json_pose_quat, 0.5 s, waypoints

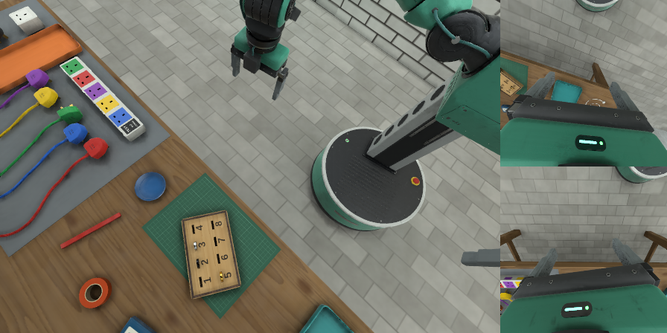R 410 -592 178, 0 0 -100, 0 100 0, 110. L 577 -32 291, 0 0 -100, 0 100 0, 110. Camera 786 -412 660, -34 -13 -93, -55 83 9
{"right": {"position": [0.410, -0.592, 0.178], "rotation": [0.001, 0.000, -1.000, -0.001], "gripper": 0.110}, "left": {"position": [0.577, -0.032, 0.291], "rotation": [0.001, 0.000, -1.000, -0.001], "gripper": 0.110}}

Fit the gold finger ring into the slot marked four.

{"right": {"position": [0.410, -0.592, 0.160]}, "left": {"position": [0.577, -0.032, 0.273], "rotation": [0.001, 0.000, -1.000, 0.000]}}
